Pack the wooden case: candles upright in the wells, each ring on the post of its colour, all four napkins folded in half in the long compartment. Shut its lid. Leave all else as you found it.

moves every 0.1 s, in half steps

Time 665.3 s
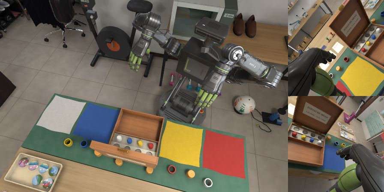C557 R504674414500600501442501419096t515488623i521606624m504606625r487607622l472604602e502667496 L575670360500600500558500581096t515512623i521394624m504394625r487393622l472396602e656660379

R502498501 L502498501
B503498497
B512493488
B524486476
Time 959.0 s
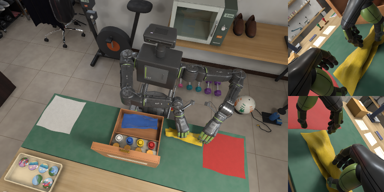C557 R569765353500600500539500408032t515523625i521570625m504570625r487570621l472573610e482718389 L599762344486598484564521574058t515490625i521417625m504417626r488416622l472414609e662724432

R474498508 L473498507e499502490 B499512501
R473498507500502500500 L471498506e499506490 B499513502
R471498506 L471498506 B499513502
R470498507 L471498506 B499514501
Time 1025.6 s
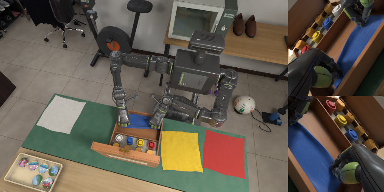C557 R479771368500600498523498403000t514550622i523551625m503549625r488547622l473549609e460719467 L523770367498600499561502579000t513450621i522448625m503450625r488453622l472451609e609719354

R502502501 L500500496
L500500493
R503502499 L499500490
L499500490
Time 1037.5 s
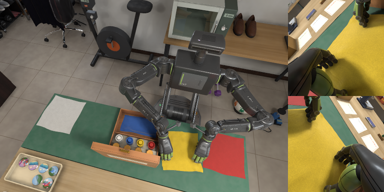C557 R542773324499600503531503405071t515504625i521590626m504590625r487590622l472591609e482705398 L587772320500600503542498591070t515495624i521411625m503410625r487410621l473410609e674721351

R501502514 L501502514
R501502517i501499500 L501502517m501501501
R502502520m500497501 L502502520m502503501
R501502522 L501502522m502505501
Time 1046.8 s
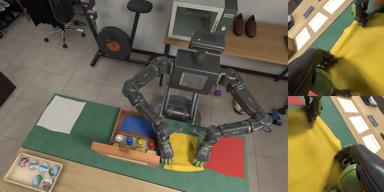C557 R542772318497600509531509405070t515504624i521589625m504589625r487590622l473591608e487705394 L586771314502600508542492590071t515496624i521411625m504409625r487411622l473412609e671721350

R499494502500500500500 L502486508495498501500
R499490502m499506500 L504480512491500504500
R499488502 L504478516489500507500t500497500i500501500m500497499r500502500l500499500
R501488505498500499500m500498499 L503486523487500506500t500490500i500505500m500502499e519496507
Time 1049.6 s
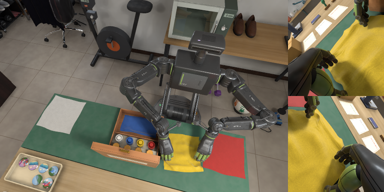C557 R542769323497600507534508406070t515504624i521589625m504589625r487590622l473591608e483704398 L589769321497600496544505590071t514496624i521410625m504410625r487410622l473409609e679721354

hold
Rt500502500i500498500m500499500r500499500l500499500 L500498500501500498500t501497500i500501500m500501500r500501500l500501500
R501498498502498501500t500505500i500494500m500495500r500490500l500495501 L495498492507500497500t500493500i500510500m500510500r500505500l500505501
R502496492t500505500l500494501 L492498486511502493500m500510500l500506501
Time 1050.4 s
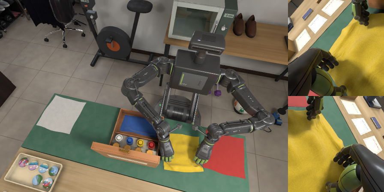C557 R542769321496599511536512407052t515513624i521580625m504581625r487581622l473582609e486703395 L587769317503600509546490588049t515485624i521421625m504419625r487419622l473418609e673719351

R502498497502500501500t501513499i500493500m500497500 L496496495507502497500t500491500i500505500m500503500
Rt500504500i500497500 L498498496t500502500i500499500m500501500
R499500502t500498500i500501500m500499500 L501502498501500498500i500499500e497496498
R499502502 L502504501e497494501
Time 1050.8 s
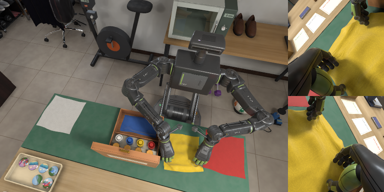C557 R542769320495599512536513407046t515517624i521578625m504579625r487580622l473582609e487703394 L587769316505599512546487588048t515484624i521421625m504421625r487420622l473418609e672719350

R499504502 L499504502
R501506503 L499506502
R500506500 L499506502
R500506500 L501506503
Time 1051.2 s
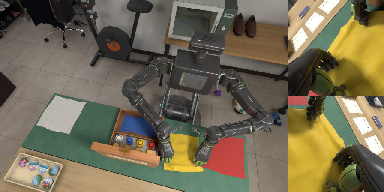C557 R542771320495599512536513407050t515515624i521579625m504579625r487580622l473582609e487704394 L587771316505599512546487588049t515485624i521421625m504421625r487420622l473418609e671719350

R501506503 L501506503
R501506503 L502504501
hold
L501504503m500499500
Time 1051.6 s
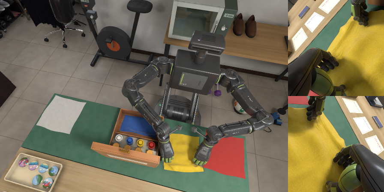C557 R543772320495599511536512407049t515515624i521579625m504579625r487580622l473582609e487704394 L587771316504599511546488588049t515485624i521421625m504421625r487420622l473418609e671719350

R500504504 L501502505
R499504509m501500500 L502502508i500499500
R500502512 L501502510
R501502514 L501504514
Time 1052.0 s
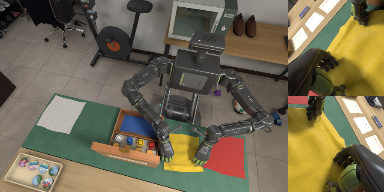C557 R543772321496599511535512407051t515515624i521581625m504580625r487580622l473582609e486704395 L587771317504599511546488588051t515485624i521419625m504420625r487420622l473418609e672719351

R501504517 L501504517
R502504520 L502502520i501503500
R501504522 L501504522
R501504522i500496500 L502504520i501505500
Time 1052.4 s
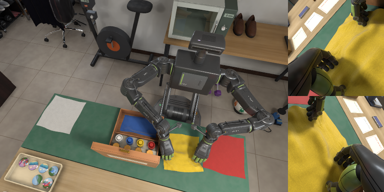C557 R543772324496599511536511407051t515515624i521583625m505580625r487580622l473582609e485704396 L587771320504599511546489588052t515485624i521418625m504420625r487420622l473418609e673719351

R501504522i500495500m499500500 L504504521i501505500
R501504522i500494500 L503504523i500506500
R501504522 L502504520i500506500m500501500
R499504521i501494500 L502504520i500506500
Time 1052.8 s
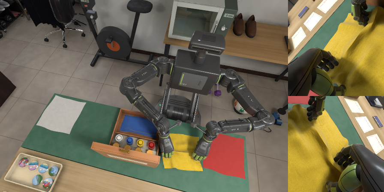C557 R543772327496599511536511407051t515515624i520581625m504579625r487580622l473582609e483703398 L587771323504599511546489588051t515485624i521420625m504420625r487420622l473418609e673720351

R499504518 L503502518
R500504516i501494500 L502502515i500505500
L502502513m500501500
R501504510 L501504510
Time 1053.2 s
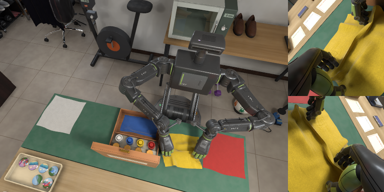C557 R543772329496599511536511407050t515515624i521579625m504579625r487580622l473582609e482703399 L588771325504599511546488588048t515485624i521423625m504421625r487420622l473418609e674720351

L500504507
Li500501500
R499504506i500497500 Li501500500
Li501499500
R500504504t500505500i500493500m500495500r500495500l500496500 Lt500495500i500506500m500505500r500505500l500504500
R501504503503500502500i500494500 L499502502508500495500i500505500
R503504499m500495500r500495500l500496500 L497500498514500492500i500505500m500505500r500505500l500504500
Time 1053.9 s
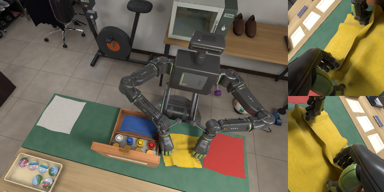C557 R543772329495599511535512407044t515518624i521577626m504576625r487577622l473579609e482703399 L588771325505599513546486588042t515482624i521427625m504423625r487423622l473421609e673719351

R501504498506498501500t500504500i500494499m500495500r500495500l500496500 L496500495514500492500t500496500i500505500m500505500r500505500l500504500
R501504498i500494499m500495500r500495500l500496500 L498500496510502495500i500505500r500505500l500504500
R501504498503500502500t500503500i500494500m500495500r500495500l500496500 L497500498t500497500i500505500m500504500r500505500l500504500
R501504498t500504500m500495500r500495500l500495500 L498502499500500500500t500497500i500505500m500504500r500505500l500504500
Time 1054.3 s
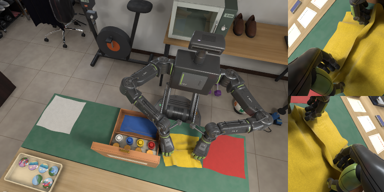C557 R544772328495599513536514408035t516521624i521572625m504570625r487571622l473574609e484703397 L587771324509598519546479586033t515478624i521432625m504428625r487429622l473426609e670719350

R503504499500500500500i500495500m500495500r500495500l500495500e505496496 L500504500490498505500t500497500i500505500m500504500r500505500l500504500
R503506499496500500500t499504500i500494500m500495500r500495500l500495500 L500506500480500509500t500496500i500505500m500504500r500505500l500504500
R500506500490500497500t499504500i500494500m500495500r500495500l500495500 L500506500477500512500t500496500i500505500m500504500r500505500l500505500
R500506500487500494500t500504500i500495500m500495500r500495500l500495500 L500506500476500513500t500496500i500505500m500504500r500505500l500505500
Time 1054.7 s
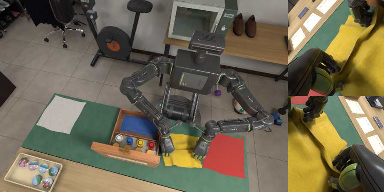C557 R544772327496600509536510407024t515526624i521567626m504564625r487565622l472568609e483703398 L586772323503600508546492588023t515474624i521439625m504434625r487436622l473431609e673720351

R502508501483500494500t500504500i500494500m500495500r500494500l500495500 L500506500482500510500t500496500i500504500m500504500r500505500l500505500
R502506501483500494500t500504500i500494500m500495500r500494500l500495500 L498504499490500505500t500496500i500504500m500504500r500505500l500506500
R500506500489500495500t500504500i500494500m500495500r500494500l500495500 L498504496493500503500t499500500i500504500m500504500r500505500l500506500e502500501
R501506498495500497500t500505500i500493500m500495500r500494500l500494500 L499506495i500505500m500504500r500505500l500506500
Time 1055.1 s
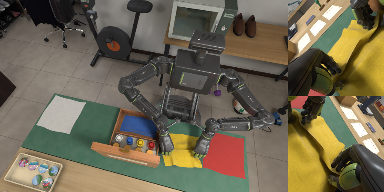C557 R544773326501600498536498407015t515529625i521560626m504558625r487557622l472562609e480705400 L586772322498600498547503588018t514475625i521444625m504439625r487442622l472439609e676722352

R501506494t500504500i500494500m500495500r500494500l500494500 L498506492t501499499i500505500m500504500r500505500l500506500
R502508492t500502500i500493500m500495500r500494500l500494500 L498506492t501498500i500505500m500504501r500505500l500506500
R502508492i500493499m500495500r500494500l500494500 L498506492i500505499m500504500r500505500l500506500
R502508492502500501500t500504499i500493498m500494500r500495500l501494500 L498506492501500498500i500505499m500505500r500506500l500506500
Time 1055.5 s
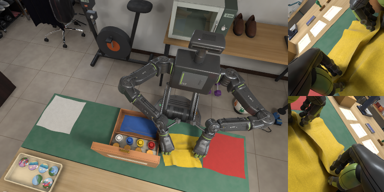C557 R545772325501600497536497407011t514525626i521552626m504551626r487550622l472554610e481705400 L585772321497600498547503588017t514479625i521450625m504444625r487448622l472446610e675721352

Rt501514497m500498499l501495500 Lm500505500r500505500l500505500
R500508496t503528492i499491496m501496497 L499506495m500505500
Rt504539486i498486494m501494496 Lm500505500
Rt504534484i498484492m501493496 Lt501490499i500498501
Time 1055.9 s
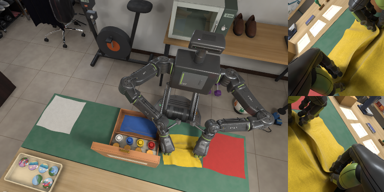C557 R545773325501600498536498407000t515535624i521547624m504548624r487547622l473549610e482705399 L585772321498600499547502588014t514480625i521453624m504450625r487453622l472451610e674721352

Lt502477495i499505498m500503498
Rt504533485i498483492m501492496 Lt503464489i498512494m500505496
Lt504458484i498517491m501508495
Rt504533484 Lt504465485
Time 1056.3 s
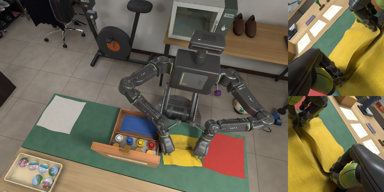C557 R545773324501600498536498407000t515535624i521547624m506549625r487547622l473549610e482705399 L585772320498600498547502588000t515469624i523456623m504452624r487453622l472451610e674721352

Rt504534484i498482491m499490495
Lt504466485m500509496
Li498518491
Rt504535484
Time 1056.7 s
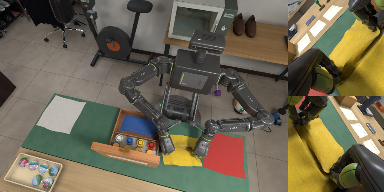C557 R545773324501600498536498407000t515536624i521547624m503545623r487547622l473549610e482705399 L585772320498600498547503588000t515467624i521453624m505452625r487453622l472451610e674721352

Lt504466485i498518491
R498502499 L503502499m500509495
R498500499m502493497 L503500499
L502498501m499510495
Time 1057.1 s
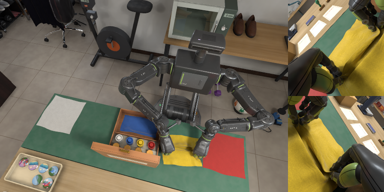C557 R545773324501600498536498407000t515537624i521548625m503545624r487547622l473549610e482705399 L585772320498600498547502588000t515467624i521453624m508453625r487453622l472451610e674721352

R499496502 L500496500m497509495
R499494502 L500494500t504465484
R499492502 L502490501m503509495
R499490502 L501488503
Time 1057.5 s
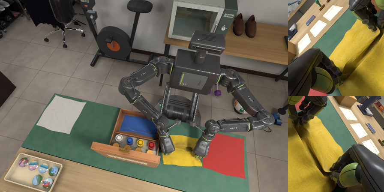C557 R545772324501600498536498407000t515537624i521548625m503545624r487547622l473549610e481705399 L585771320498600498547502588000t515467624i521453624m502453625r487453622l472451610e674721352

R501486503 L501486503
R501484503t504534483 L499484502
R501482503 L502482501
R502480501 L502480501
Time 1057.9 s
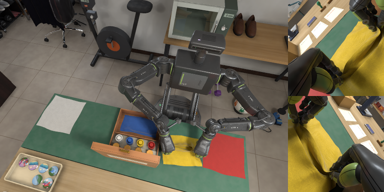C557 R545769324501600498536498407000t515537624i521548625m503545624r487547622l473549610e481704400 L585768320498600498547503588000t515467624i521453625m502453625r487453622l472451610e674720352

R502476501 L501478503
R500476500 L499476502
R499476502 L499474502
R501474503 L500474500
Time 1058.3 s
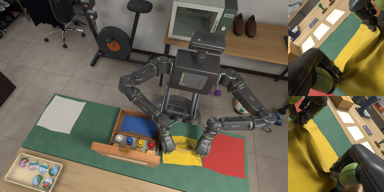C557 R545765324501600498536498407000t515537624i521548625m503545624r487547622l473549610e481702400 L585764320498600498547503588000t515467624i521453625m502453625r487453622l472451610e674718352

R501474503e502484504 L502476501
R501478503e502484504 L501478503
R502482501 L501480503
R500486500 L499486502
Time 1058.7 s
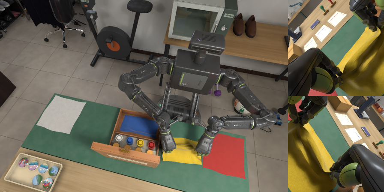C557 R545760324501600498536498407000t515537624i521548625m503545624r487547622l473549610e482699401 L585759320498600498547503588000t515467624i521453625m502453625r487453622l472451610e674716352

R499494502
hold
hold
R501486503 L501486503e502488501
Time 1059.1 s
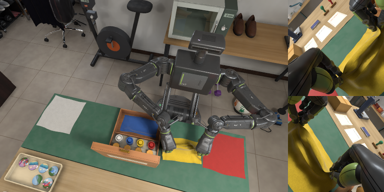C557 R545759324501600498536498407000t515537624i521548625m503545624r487547622l473549610e481699401 L585759320498600498547502588000t515467624i521453625m502453625r487453622l472451610e674715352

R501470503499502502500 L503472502e503482502
R501458503499506502500 L503460502498502499500e503482502
R500452504499506502500 L502454504498504499500e499478502
R499446506500506500500 L500446504
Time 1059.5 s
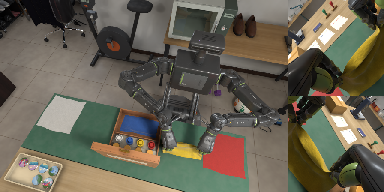C557 R545751325500600497533498406000t515537624i521548625m503545624r487547622l473549610e482695402 L585750320499600498548503588000t515467624i521453625m502453625r487453622l472451610e675711352

R495438509500506500500 L499440506500504500500
R491436515500506500500 L495438511
R488438521500506500500 L491438515500504500500
R485440524 L485438521501504498500
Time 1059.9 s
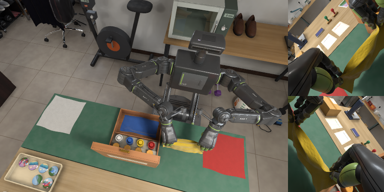C557 R543738328500600497528498404000t515537624i521548625m503545624r487547622l473549610e481690406 L584737323499600498551503586000t515467624i521453625m502454625r487453622l472451610e673705352

R482444526502504501500e492474528 L481442524501504498500
R476452532 L476450528503504499500
R472462539502504501500 L471462532502504501500e475472499
R465474542 L465474538500504500500
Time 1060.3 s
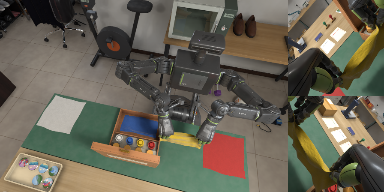C557 R537728335499600498526499403000t515537624i521548625m503545624r487547622l473549610e478686413 L578728329499600499553502585000t515467624i521453625m502454625r487453622l472451610e668699352

R461484544501502498500 L461484542
R457494548501504498500 L456492546501502498500
R454496549 L453496546502504501500
R455498550502502501500 L455498547502504501500
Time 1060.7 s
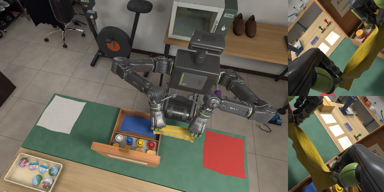C557 R528727345500600499524499403000t515537624i521548625m503545624r487547622l473549610e471689424 L568727338499600500555501584000t515467624i521453625m502454625r487453622l472451610e659695351

R455498550502502501500e474514554 L456498546
R457498548502502501500 L456496546500502500500
R457496548502504501500 L456496546500504500500
R457496548 L456496546
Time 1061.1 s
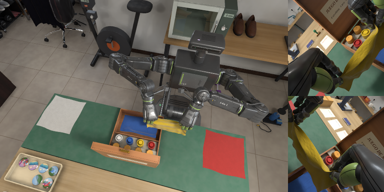C557 R518727355499600499521500402000t515537624i521548625m503545624r487547622l473549610e465693436 L558726348499600500557500582000t515467624i521453625m502454625r487453622l472451610e648693350

R457496548500502500500 L456496546502504501500e449482507
R457498548501502498500 L456496546
R457498548503502499500 L454498545500502500500
R454498545502502501500 L452500541500502500500
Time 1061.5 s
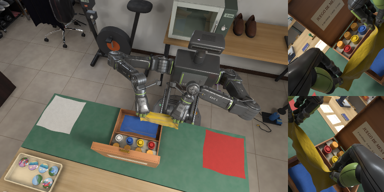C557 R507727365500600500520500402000t515537624i521548625m503545624r487547622l473549610e461700448 L548726357499600500558500581000t515467624i521453625m502454625r487453622l472451610e637689352

R450498540 L451498538
R449500537 L449498537
R448500536 L450500535
R450500533 L452502532e447488522
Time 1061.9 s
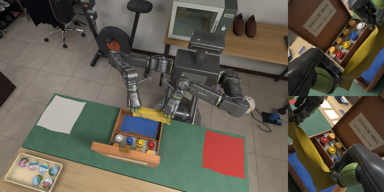C557 R496727373500600500520500402000t515537624i521548625m503545624r487547622l473549610e460707458 L536726365499600501558500581000t515467624i521453625m502454625r487453622l472451610e624688355

R455500529 L456500530e453478528
R458500526 L460498527e462470531
R462500524 L464498525e466466533
R469498521 L470500522e471468532
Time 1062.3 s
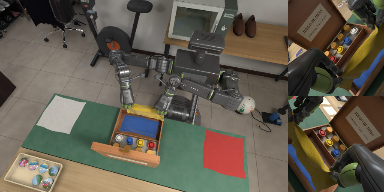C557 R486728378500600500520500402000t515537624i521548625m503545624r487547622l473549610e460713465 L527727371500600501558500581000t515467624i521453625m502454625r487453622l472451610e615682361

R473498517 L475500518e477470530
R479500515 L480498514e480478525
R483498513 L484498511e483484520
R491498506
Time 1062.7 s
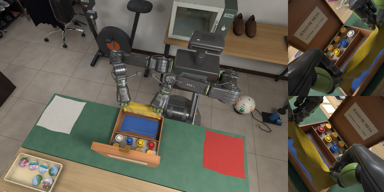C557 R482728381500600500520500402000t515537624i521548625m503545624r487547622l473549610e461715468 L523727373499600501558500581000t515467624i521453625m502454625r487453622l472451610e611677366

L501498503
hold
hold
hold
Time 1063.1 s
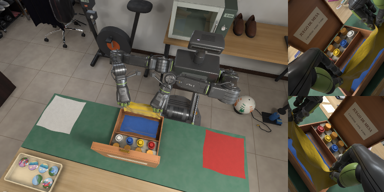C557 R482728381500600500520500402000t515537624i521549625m503545624r487547622l473549610e461716468 L523727374499600501558500581000t515467624i521453625m502454625r487453622l472451610e611676367

hold
L503498499
R503498499 L504498498
hold
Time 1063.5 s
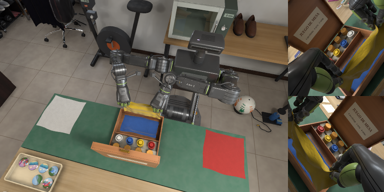C557 R482728381500600500520500402000t515537624i521549625m503545624r487547622l473549610e461716468 L523727373499600501558500581000t515467624i521453625m502454625r487453622l472451610e611677367

hold
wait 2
R503500507 L506500509
R506502518503500499500 L507502519
R508502526 L509504527503500499500
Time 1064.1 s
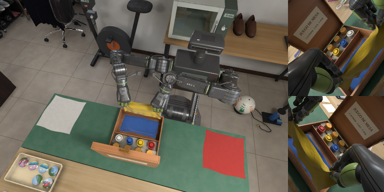C557 R482728383500600501520501402000t515537624i521549625m503545624r487547622l473549610e461716469 L523727375499600501558500581000t515467624i521453625m502454625r487453622l472451610e611676367

R510504530503502499500 L509506531
R509508531504502500500 L509510531504500498500
R508514529504500500500 L510514530
R507522523 L510522522504500500500
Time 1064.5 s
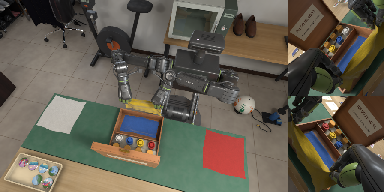C557 R484731389500600503519503402000t515537624i521549625m503545624r487547622l473549610e462720473 L525730382500600503558497581000t515467624i521453625m502454625r487453622l472451610e610676368

R507530516503500499500 L507530516
R505532508503500499500 L503534507503500499500
R502534501503500499500 L502534501
R499530490 L500530493e494508499
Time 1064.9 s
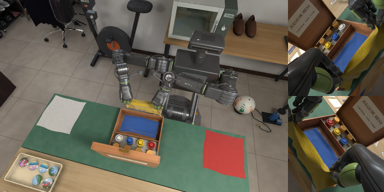C557 R484738392501600505519505402000t515537624i521549625m503545624r487547622l473549610e463723477 L525737384500600505558496581000t515467624i521453625m502454625r487453622l472451610e609679366

R498524480497500501500 L499526483
R496518472 L496518472497502501500
R494514468495500501500 L495514466495500501500
R493514465 L495514466495500501500
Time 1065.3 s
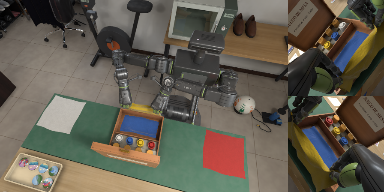C557 R483742386500600503519503402000t515537624i521549625m503545624r487547622l473549610e463722476 L524741379500600503558497581000t515467624i521453625m502454625r487453622l472451610e609681365

R495514466495500501500 L495516466495500501500e497524486
R494516468 L495516466e497536482
R494516468495500501500 L495516469497500501500e498532485
R495516469 L495518469496500502500e497532486
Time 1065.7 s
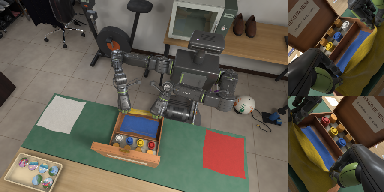C557 R481746379500600500519500402000t515537624i521549625m503545624r487547622l473549610e462720473 L523746372500600500558500581000t515467624i521453625m502454625r487453622l472451610e609687362

R494518471496500502500 L495518469495500501500e495538485
R494520471496500502500 L495520469495500501500e497536486
R496520472495500501500 L496520472e496536488
R496520472 L496520472496500502500e496540488
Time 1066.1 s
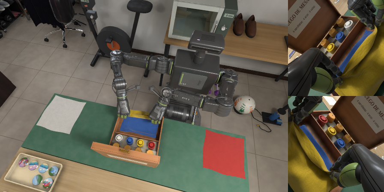C557 R480751372499600497519497402000t515537624i521549625m503545624r487547622l473549610e461718470 L521750365499600497558503581000t515467624i521453625m502454625r487453622l472451610e609695358

R496520472495500501500 L496522472495500501500e496536491
R497522475495500501500 L497524475e495536492
R496524476495500501500 L496524476496500502500e495540492
R496524479 L496524479495500501500e497536493
